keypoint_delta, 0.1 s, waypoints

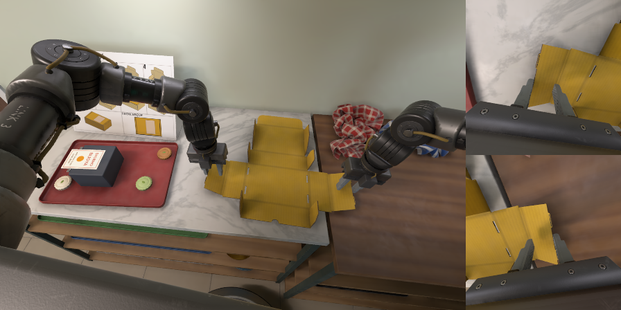R 359 626 348, -11 99 2, 98 11 -14, 39. L -64 627 409, 10 99 -1, 99 -10 -14, 39. Base. Head 11 53. Camera 670, 0 80 60, 100 0 0

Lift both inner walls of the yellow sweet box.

R496487502474488502463502504 L504487500527486495539501493 B500500501 E503499
